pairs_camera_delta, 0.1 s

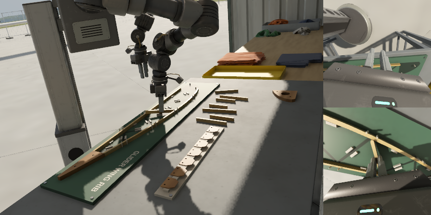R -1 5 1253, 4 93 36, 4 36 -93, 7. L -91 -170 1499, 13 93 35, 74 -33 58, 17. Base. Camera 498, -13 -92 -36

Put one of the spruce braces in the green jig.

R: position x=+0 y=+6 z=+2 rotation rx=+0.0 ry=+0.6 rz=-1.7 grip=-7 | L: position x=+0 y=+0 z=+0 | base forward=+0 left=+0 turn_left=+0.0
